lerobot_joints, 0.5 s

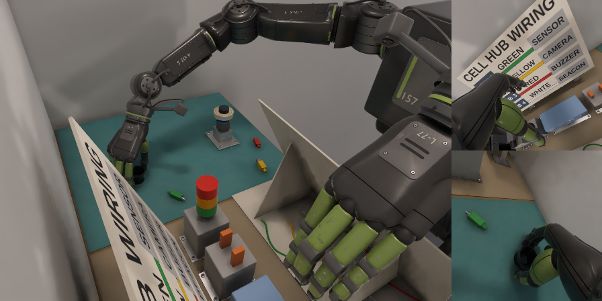R joints 84 50 -109 60 -51 37 131, 605 -346 16, 1 0 -100, 77 64 1, 49, tips 15 14 124, 24 79 126, 6 78 125, -10 40 66, -21 39 59. L joints 88 35 -55 104 61 -106 55, 518 149 323, 0 0 -100, -100 0 0, 96, tips 15 12 123, 21 -106 124, 4 -106 125, -13 -107 122, -28 -104 102. Torso joints 445. Base. Camera 729 247 588, -42 -65 -64, -86 50 6
{"right_j1.pos": 83.7, "right_j2.pos": 49.6, "right_j3.pos": -109.1, "right_j4.pos": 60.0, "right_j5.pos": -51.5, "right_j6.pos": 37.5, "right_j7.pos": 130.6, "right_grip.pos": 51, "right_thumb_x.pos": 15.3, "right_thumb_y.pos": 14.4, "right_thumb_z.pos": 124.4, "right_index_x.pos": 24.0, "right_index_y.pos": 79.0, "right_index_z.pos": 125.6, "right_middle_x.pos": 6.1, "right_middle_y.pos": 77.7, "right_middle_z.pos": 125.2, "right_ring_x.pos": -9.8, "right_ring_y.pos": 40.1, "right_ring_z.pos": 66.0, "right_little_x.pos": -21.5, "right_little_y.pos": 39.0, "right_little_z.pos": 59.3, "left_j1.pos": 88.0, "left_j2.pos": 35.0, "left_j3.pos": -54.9, "left_j4.pos": 103.6, "left_j5.pos": 61.1, "left_j6.pos": -105.6, "left_j7.pos": 54.7, "left_grip.pos": 100, "left_thumb_x.pos": 15.0, "left_thumb_y.pos": 12.0, "left_thumb_z.pos": 123.1, "left_index_x.pos": 21.1, "left_index_y.pos": -105.6, "left_index_z.pos": 124.2, "left_middle_x.pos": 4.0, "left_middle_y.pos": -106.2, "left_middle_z.pos": 125.3, "left_ring_x.pos": -12.6, "left_ring_y.pos": -106.9, "left_ring_z.pos": 121.5, "left_little_x.pos": -28.1, "left_little_y.pos": -104.4, "left_little_z.pos": 102.2, "t1.pos": 445.5, "forward.pos": 0.0, "left.pos": 0.0, "turn_left.pos": 0.0}

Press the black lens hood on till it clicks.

{"right_j1.pos": 83.7, "right_j2.pos": 49.6, "right_j3.pos": -109.1, "right_j4.pos": 60.0, "right_j5.pos": -51.5, "right_j6.pos": 37.4, "right_j7.pos": 130.6, "right_grip.pos": 33, "right_thumb_x.pos": 15.3, "right_thumb_y.pos": 22.0, "right_thumb_z.pos": 124.4, "right_index_x.pos": 24.0, "right_index_y.pos": 67.9, "right_index_z.pos": 125.6, "right_middle_x.pos": 6.0, "right_middle_y.pos": 67.9, "right_middle_z.pos": 125.2, "right_ring_x.pos": -9.8, "right_ring_y.pos": 40.1, "right_ring_z.pos": 65.9, "right_little_x.pos": -21.1, "right_little_y.pos": 39.1, "right_little_z.pos": 58.9, "left_j1.pos": 88.0, "left_j2.pos": 35.0, "left_j3.pos": -54.9, "left_j4.pos": 103.6, "left_j5.pos": 61.1, "left_j6.pos": -105.6, "left_j7.pos": 54.7, "left_grip.pos": 100, "left_thumb_x.pos": 15.0, "left_thumb_y.pos": 11.9, "left_thumb_z.pos": 123.1, "left_index_x.pos": 21.1, "left_index_y.pos": -105.6, "left_index_z.pos": 124.2, "left_middle_x.pos": 4.0, "left_middle_y.pos": -106.2, "left_middle_z.pos": 125.3, "left_ring_x.pos": -12.6, "left_ring_y.pos": -106.9, "left_ring_z.pos": 121.5, "left_little_x.pos": -28.2, "left_little_y.pos": -104.3, "left_little_z.pos": 102.2, "t1.pos": 445.5, "forward.pos": 0.0, "left.pos": -0.1, "turn_left.pos": 0.0}
